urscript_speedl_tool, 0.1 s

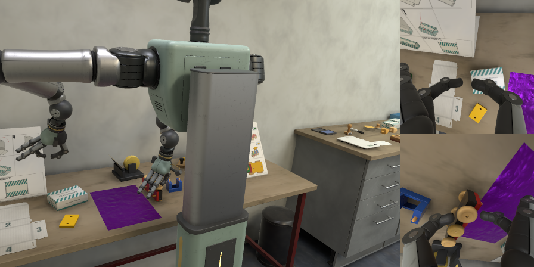R -142 611 1225, -18 98 5, -47 -4 -88, 43, tips 0 -32 129, 23 99 133, 0 30 131, -23 101 131. L -568 474 1151, -36 90 23, 81 19 55, 14, tips 0 17 129, 23 -103 129, 0 -15 131, -23 -103 129. Base. Camera 669, 2 28 96, 100 -7 0

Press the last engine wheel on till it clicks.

speedl(in_tool([0.003, 0.000, -0.007, 0.00, 0.00, 0.00]), a=5) # right
rq_move(167) # right
set_thumb([0.000, 0.000, 0.000]) # right
set_index([0.000, 0.000, 0.000]) # right
set_middle([0.000, 0.000, 0.000]) # right
set_ring([0.000, 0.000, 0.000]) # right
speedl(in_tool([0.000, 0.000, 0.000, 0.00, 0.00, 0.00]), a=5) # left
rq_move(228) # left
set_thumb([0.000, 0.000, 0.000]) # left
set_index([0.000, 0.000, 0.000]) # left
set_middle([0.000, 0.000, 0.000]) # left
set_ring([0.000, 0.000, 0.000]) # left
set_base([0.000, 0.000, 0.00])
